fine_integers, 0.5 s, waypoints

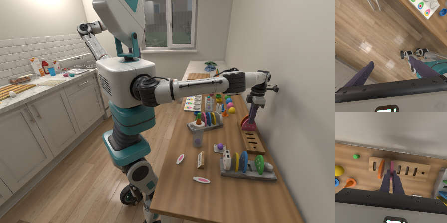R 594 -388 92, 0 0 -100, -73 -68 0, 9. L 279 415 383, 0 0 -100, 0 -100 0, 128. Base. Camera -217 -755 591, 48 73 -48, 82 -57 -4
59436,-38830,9172,-28833,12471,-14,876,27926,41511,38327,-31413,-11,-27,12800,0,0,0

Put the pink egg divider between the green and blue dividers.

58336,-39495,13771,-28407,13404,-11,0,27926,41512,38327,-31411,-12,-26,12800,-1,-1,0
